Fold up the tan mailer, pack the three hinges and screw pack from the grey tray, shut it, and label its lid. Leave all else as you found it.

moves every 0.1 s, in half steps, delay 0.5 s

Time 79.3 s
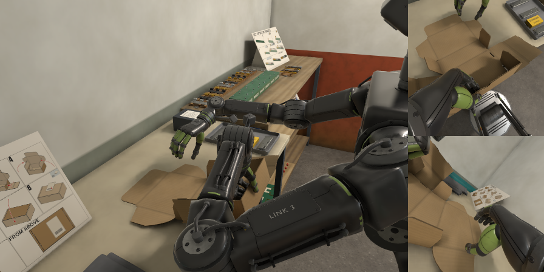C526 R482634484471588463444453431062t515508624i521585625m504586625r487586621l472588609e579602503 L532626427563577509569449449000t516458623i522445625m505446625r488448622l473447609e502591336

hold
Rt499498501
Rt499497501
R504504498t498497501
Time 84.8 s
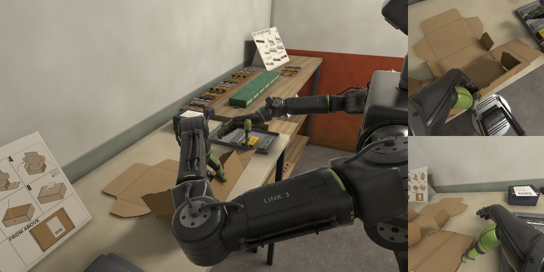C526 R525638521458566438412486545096t515487623i521605624m504606625r487607622l472604602e638598520 L510625439569572507565443450000t515459624i517447624m504448624r488451620l473447609e499589347

Rt499485492i500516491m500511493r501508495l499506496
Rt500481487i500519486m500519487r500518488l498513490
Rt501485487i500514488m500518486r500519486l498516486
Rt500491491i500509490l498515486
Rt497496496i500504495r500507494
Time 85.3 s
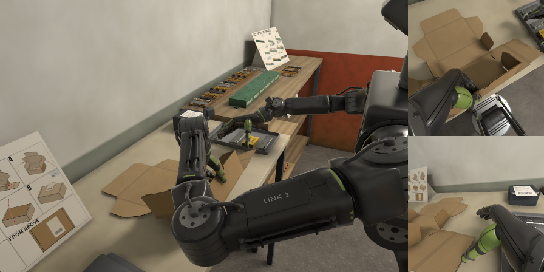C526 R525638521458566438412486545096t515487623i521606624m504606625r487607622l472604602e638598520 L510625439569572507565443450000t515459624i518447624m504448624r488451620l473447609e499589347

Rt499499498 Lm500504499r501507496
Rl499503496
R494512496496496502500
R485534492494494505500t501500500
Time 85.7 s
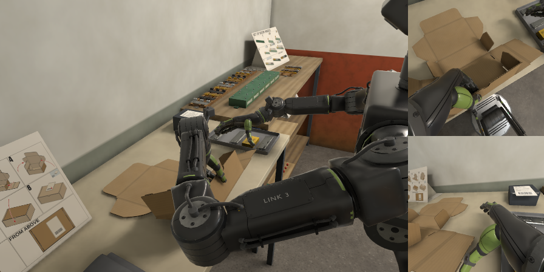C526 R525638521458566438412486545096t516466609i521627610m504627611r487626609l471617593e638598520 L510625439569572507565443450000t515459624i518447624m504448624r488451620l473447609e499589347

R478542482493496508500
R473534473493500508500
R472520467496506504500e484520490 L506510495502500508500
R476508465498510501500e494502501 L515528490507500519500
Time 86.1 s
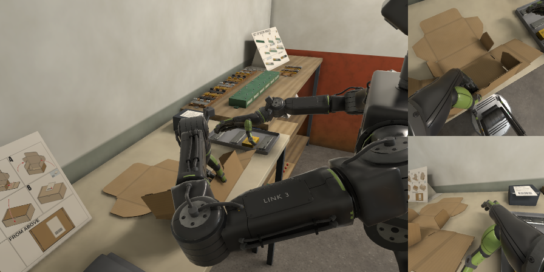C526 R525638521458566437412486545096t515464606i521630607m504630608r487630605l470623586e638598520 L510625439569572507565443450000t515459624i518447624m504447625r488450620l473447609e499589347

R484500472500508500500 L522538487512500525500
L522540485512500525500
L521538488512500525500
L522540489512500525500
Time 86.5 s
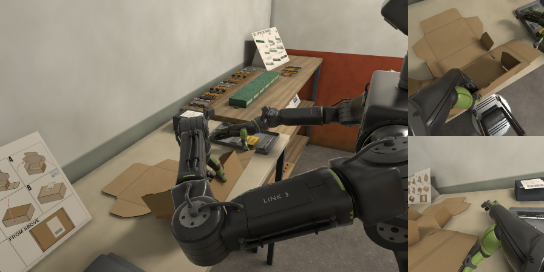C526 R519646517456560433412484544096t515464606i521630607m504630608r487630605l470623586e633607516 L510625439568573507566443450000t515459624i518447624m504447625r488451620l473447609e499589347

R502496499500502500500 L521540488513500522500
R501496497t501499500 L521538488512500521500
L517526489507500514500t499469484m501503498r501507496
hold
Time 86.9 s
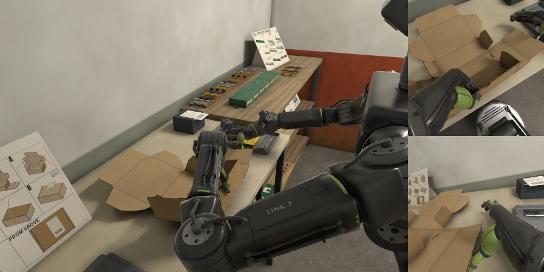C526 R516647513453559435414484548096t515464606i521630607m504630608r487630605l470623586e632608516 L514634437554583513574461446000t515459624i518447624m504447625r488451620l473447609e501593341

Rt501500500
Rt500500501
Rt501500500
Rt501500500
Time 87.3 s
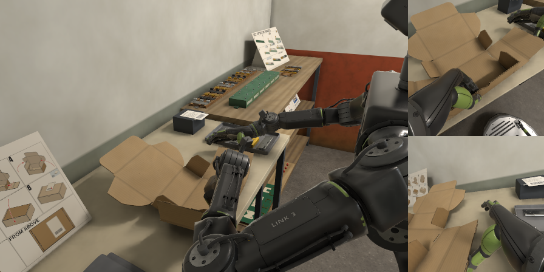C526 R516646513452559435414484548096t515464606i521630607m504630608r487630605l470623585e632607516 L517641435538590522580480443000t515459624i518447624m504447625r488451619l473447609e505598334

R491496495499498498500t500500499
R464494491496492488500t501500500
R437492485492486479500t501500500
R425490479491484478500t502500500
R430494472491484478500
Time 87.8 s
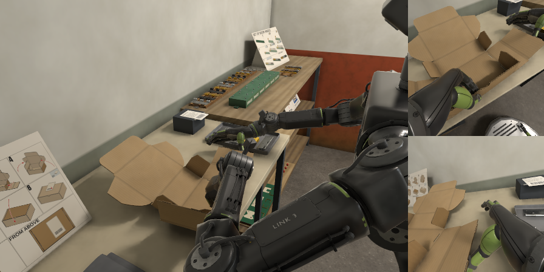C526 R516646513453559435414484548096t514464607i521630607m504630608r487630605l470624585e632608516 L517642435537590523580482443000t515459624i518446624m504447624r488451619l473447609e505599334

R437494462488484477500
R443496452488484479500
R448498445489482487500
R454498443492478493500
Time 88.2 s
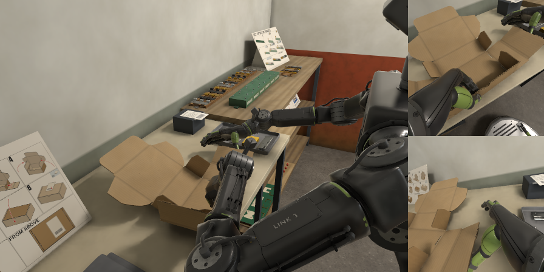C526 R509646511461560430410493543096t514464606i521630607m504630608r487630605l470624585e622607517 L517642435537590523580482443000t515459624i518446624m504447624r488451619l473447609e505599334

R460496442497474499500t502500500
R470496444500470504500t503500500
R480496452504470507500
R488496463505476506500
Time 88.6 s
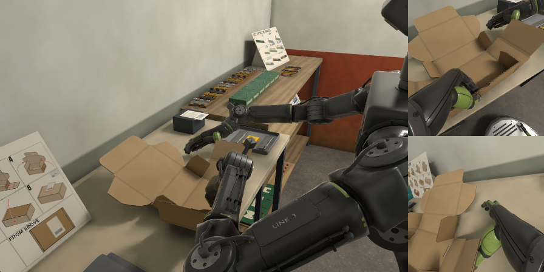C526 R496645503481558421406511531096t514464606i521630607m504630608r487630605l470624585e600605514 L517642435537590523580482443000t515459624i518446624m504447624r488451619l473447609e505599334

R496498479504488504500
Ri502500501 Lt498470484i502517492m500504499
R503498496
hold
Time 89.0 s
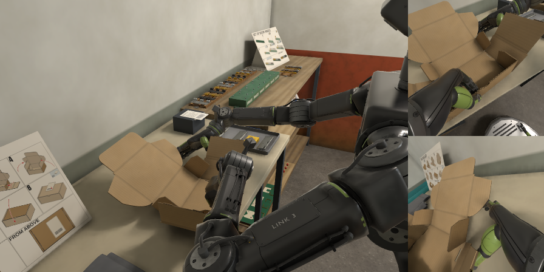C526 R488645491498555417402514511096t515463606i520630607m504630608r487630605l470624585e583603505 L517642435537590523580482443000t515459624i518446624m504447624r488452619l473447609e505599334

R504498494501496502500t500506506i500490508m500492507r500492507l502492508
R505496484500486504500t500513510i500486511m500488510r500488510l502489511
R508492476501478506500i500486510m500488509r500488510l502489510
R512492474501478506500t501509507i500493505m500495504r500494504
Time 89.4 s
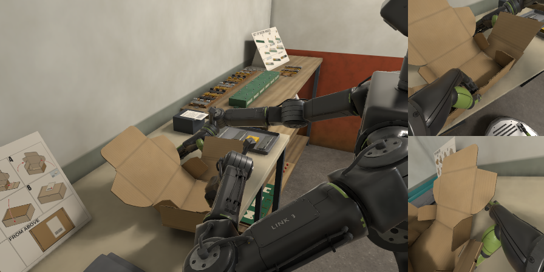C526 R486645487506557418401510500096t516463606i520630607m504630608r487630605l470624585e577601502 L517642435537590523580482443000t515459624i517446624m504447624r489453619l473447609e505599334

R515490477498482505500t501506504i501495503m500495503r500494503
R520490481496486504500t501505503m500496503r500496502
R524490486496492504500t502505503m500498501
R527490491493496504500t502508503i500491503m500496501
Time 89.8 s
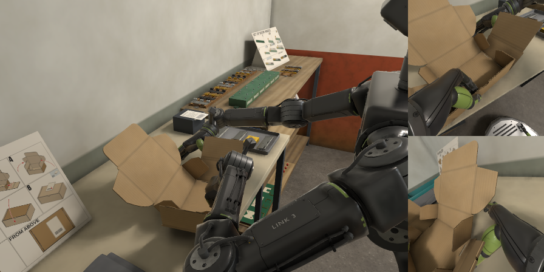C526 R487645486509557418401509496096t514468610i521623614m504623615r487624611l472615594e575600500 L517642435537590523580482443000t515459624i517446624m504447624r489453618l473447609e505599334

R529488495493498504500t503522506i499485505m500491502e533514522
R528488497492500502500t504523505i499485504m500490502e536512522
R526490498491502500500t503515504i500493502m500495502
Rt502506502i500490504m500493504r500485504l499491505
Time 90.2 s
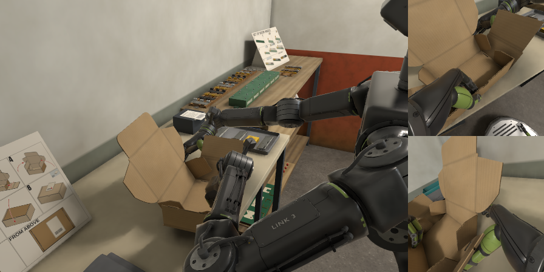C526 R489643482517556419402506483096t513476617i521614619m504616620r487616616l473608600e572599498 L517642435537590523580482443000t515459624i517446624m504447625r489453618l473447609e505599334

Rt502497500i501493504m500495503r500484504
R502498499t502496500i501492502m500494502r500485503l499491505
Rt503494499i501496500m500498500
Rt503493499i501498500
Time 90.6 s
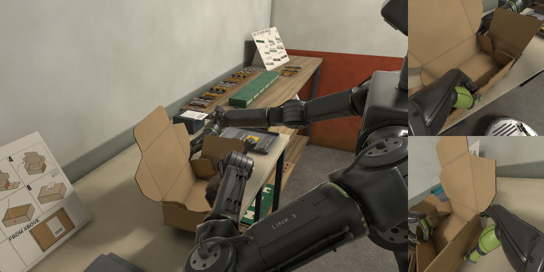C526 R495641480519551416402502479094t513495623i520602624m504607622r487614617l473608600e579602503 L517642435537590523580482443000t515459624i517446624m504447625r489453618l473447609e506599334

Rt503493499i501500500m500501500
Rt502495499m500502500
Rt502496499i501499500
hold
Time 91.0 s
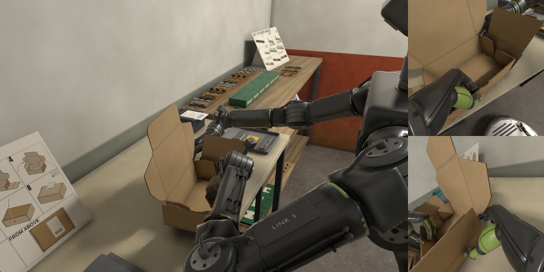C526 R497640481518549415402502480087t512497624i520598626m504600626r487598621l473596607e581604504 L517642435537590523580482443000t515459624i517446623m504447624r489453618l473447609e505599334

Ri501499500
Rt502499500
R503494496497502495500t502508502i500494501m500498500
R503490492493506486500t502522504i500486502m500494500
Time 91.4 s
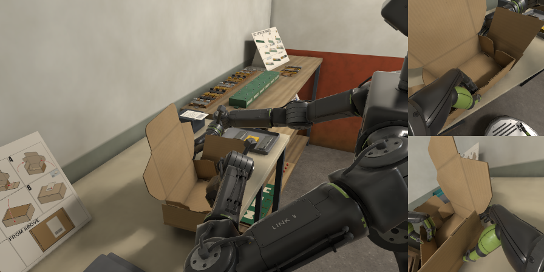C526 R497640481518549415402502480096t513489623i520599626m504600626r487595622l472596607e581604504 L517642435537590523580482443000t515459624i517446623m504447624r489453618l473447609e505599334

R502488490490508480500t503535503i500479502m500490500
R501486488488508477500t502528502i501483502m500493500
R503486487488510477500t502517501i501484499m500490499r500495500l500496502
R505486488491512478500t502503500i501488498m500490499r500485500l500487502
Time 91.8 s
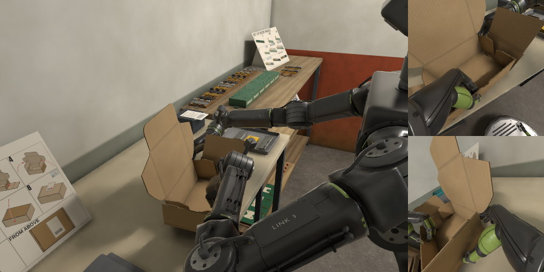C526 R497640481518549415402502480096t513486622i520600625m504601626r487595622l472596607e581604504 L517642435537590523580482443000t515459624i517446623m504447624r489453618l473447609e505599334

R507486488494514479500t502501498i501485497m500486499r500478500l500480502
R508486485495518480500t504499499i501488499m500489500r500481500l500482500
R508490485497514486500r500499500l500490500
Rt508502500i500496500m500496500r500498499 Lt505465482i503513495m500507497r499497502
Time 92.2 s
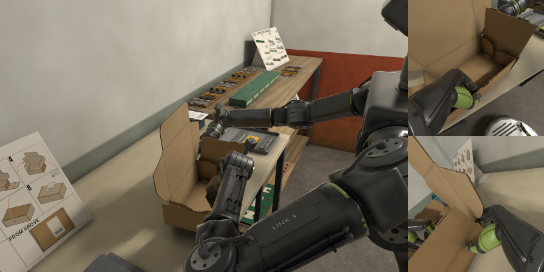C526 R497638479520541411402514485060t514514626i519587627m504592626r487595622l472596607e582604504 L518642435537590523580482443000t515459624i517446623m504447624r489453618l473447609e505599334

R502496486t509502501
Rt509500501i500498500m500498500r500499500 L494510501499500498500
Rt509500501 L496508502t503465481i498513494m501505497r500500501
Ri500499500
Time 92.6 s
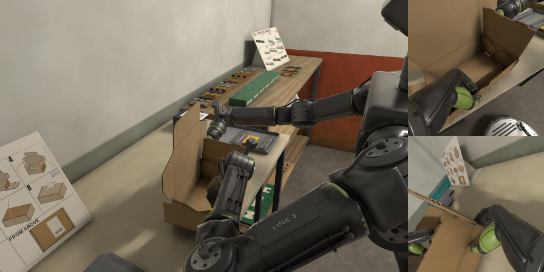C526 R498635478515534407404529495050t507512624i521576625m504579625r487579622l472576609e587604508 L518642435537590523580481443000t514461624i517448623m504448624r489454618l473447609e506599334

R505498487t509497501i500502500m500501500r500502500l500503500
R507498488499502498500t508491501i500512501m500510500r500509500l500512500 Lr500502499
R511498486499504498500t507484501i500521501m500518500r501513500l499522498
R512498488t507485500i500521499m500518499r501514500l500521496
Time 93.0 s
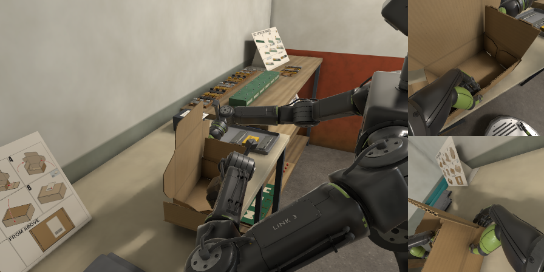C526 R498635477514534407405531497050t506511624i521574625m504578625r487580622l472572609e588604508 L518642434537590523580481443000t518462624i523448623m504450624r488451620l473447609e506599333

R511500495t507488499i500514498m501514499r501513499
R512500496499504498500t507493500i500506499r500509499l500507497
R512500496t505495500r500505499l500503499
R513500498r500502500l500502499
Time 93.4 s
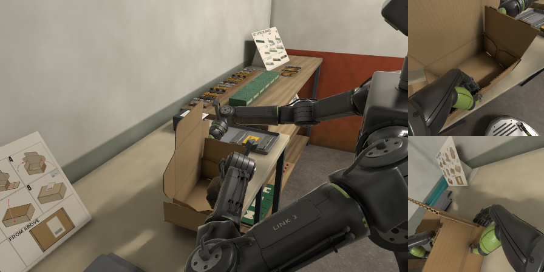C526 R499635477514534407405532497057t507509624i521579626m504583626r487585622l472577610e589604509 L518642434537590523580482443000t518461624i521448623m504449624r488452620l473447609e506599333

R513500498500502500500t502500501i500497501m500498501r500499501
R513500498t499508502i500495502m500497501r500492501l500498501
Rt498518503i500490502m500494501
Rt499528504i499485503m500491501r500496501
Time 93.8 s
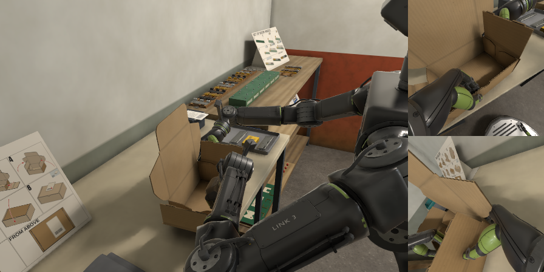C526 R500634476512533406405532499096t515491624i521603625m504603625r488603621l472598605e593605510 L517642434537590523580481443000t518460624i521447624m504449624r488453620l473447609e506599333

Rr500495501
Rt500512502i500493501m500497500r500497501
Rt500501500i500497500m500499500r500499500
Rt500495499i500501500m500501500
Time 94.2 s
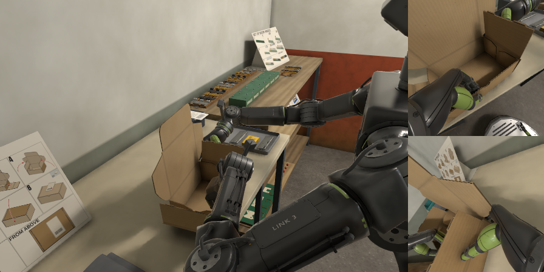C526 R502634476510533406405532501096t517490624i521603625m504604625r488604621l473598606e596606511 L517642434537590523580481443000t518460624i521447624m504449623r488453620l473447609e506599333

Rl500499500
Rt501499500i500499500
Rm500499500
hold
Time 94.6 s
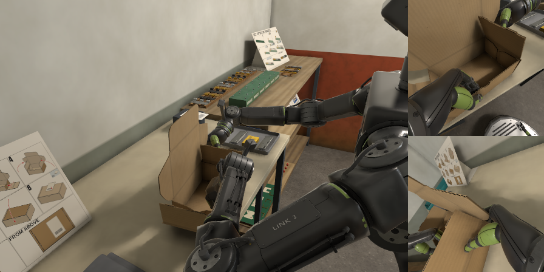C526 R502634476511532406405532500077t515506627i521596627m504599626r487600622l472597606e595606511 L517642434537590523580481443000t518460624i521447624m504449623r488453620l473447609e506599333

R503500496499502498500t501499500i500499500 Lt502467483i499515493
R504500494498510492500t501498500m499500500e513494509 L504506500
R503500492498518487500t501497500i500501500 L509506500
R503498487503522492500i500501500m500501500 L512504501
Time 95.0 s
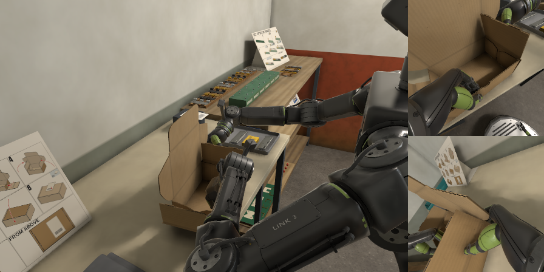C526 R502634476511532406405532500082t514501626i521597627m504600626r487601622l473594607e595606511 L517642434537590523580481443000t518460624i521447624m504449623r488453620l473447609e506599333

R505500484509524500500t505504501i500499500m501500500
R506502481514522506500t506507502l499507497
R505504479516520510500t506508502i500498500m500499500
R504508480516518514500i500498501l499502499 L506504504t499465482i492515492m500503498
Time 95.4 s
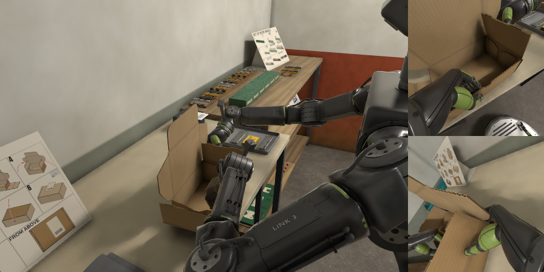C526 R502634476509532406406535503084t512499626i521597626m504600626r487600622l473593608e597605512 L517643434537590523580481443000t521461624i528448624m504451623r488453620l473447609e506599333

R502510481518514518500t503506501i500499500
R503512483521510521500t501503500
R504512485520508523500t498501500i500502500l500504498 Lt500467483i496517492m501505498r501503499
R503514487520506523500t496500500r500501500
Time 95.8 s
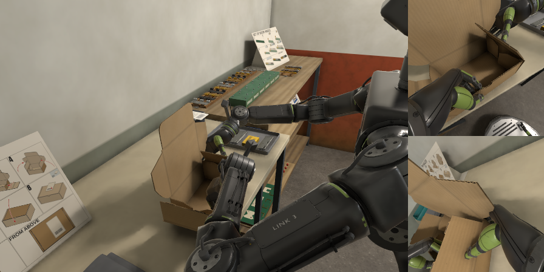C526 R502635475495537407408536519088t510495625i521597626m504600626r488600622l473594607e604604516 L518642434537590523580481444000t521461624i528448624m504450623r488453620l473447609e506599333

R504516489520504522500r500499500l500498501
R502512490514500515500i500498500r499500500
R503510492r499500500 Li501516493
Rt492502500r500499500
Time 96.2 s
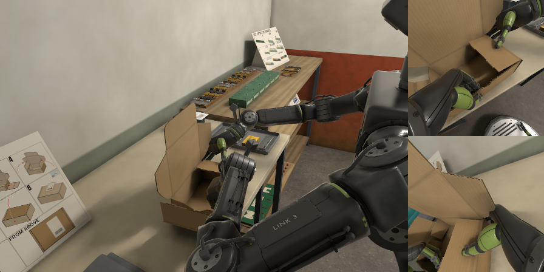C526 R502636474482544412408524531085t518497625i521596626m504600626r488600622l472597606e610604517 L518642434537590523580482443000t519460624i523447624m504449623r488452620l473447609e506599333

Rr501500500
Rt492500500 Lt502475488i502513494m500505497r500502499
L504504498t500491497i501504498m500502499r500501500
Ri500500499m500501500 L505500497t500501500i500499500m500499500r500499500l500499500
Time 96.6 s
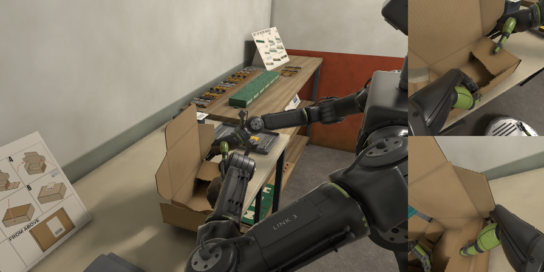C526 R502638473472550418407507536088t523496625i521599626m504600626r488600622l472598606e613606517 L518642434537590523580482443000t517460624i519447624m505448624r488452620l473447609e506599333

L505496497t500503500i499497500m500497500r500497500l500496500
Rt492500500i500502500r500501500l500505498 L504494498500498500500t500504499i499495500m500495500r500496500l500494500
Rt492498499i500503500 Lt499518500i500481501m500485501r500476501l500480500
Rt490497499 L501496497500500500500t498528500i501475501m500475501r500472501l499474501
Rt489497498 Lt498523501i501481501m500480501l499483501
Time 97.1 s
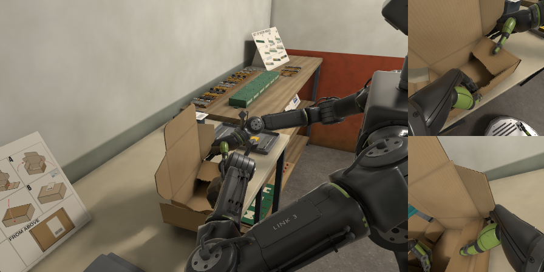C526 R502638473471550419407505536087t523496625i521598626m504600626r488600622l472595607e613606517 L518642434537590523580482443000t517460624i518446624m505448624r488452621l473447609e506599333

Rt488499499 L501492497i501488500r500488500l500487499
R503504496t488499499 L502462499i502495500m499494500r500493500e488478504
Rt487500499 L504430498i502497500r500495500e481464507
R504504498504500503500 L503414496e479456508
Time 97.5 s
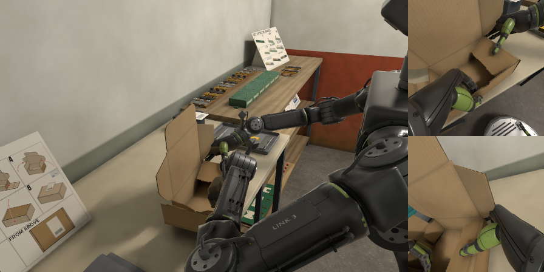C526 R502638473472551419407505536090t523495625i521600625m504600626r488600622l472599605e613606517 L519642434537590523580481443012t517467624i517439624m505440624r488443621l473438610e506599333

R504506498t488501498 L500412487502502504500
Rt487501498 L481420458507508514500i501500500m500499500
L464430427514514524500
L453438409518520531500
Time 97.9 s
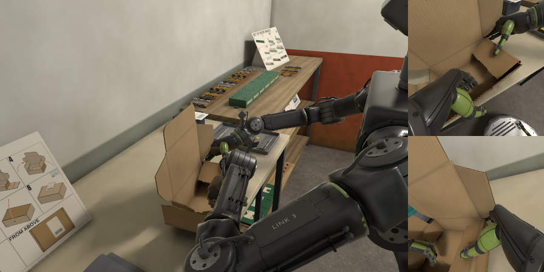C526 R502638472472551419407505536093t519492624i521600625m504600626r488600622l472600605e613606517 L519638434537590523580481443056t515490625i519418625m504420625r488419622l472416610e505597334

Rt487501499 L450446404519524533500
Rt487501499 L455464409519530533500
Rt487501499 L460482415518536536500
Rt487501499 L469496433515536530500
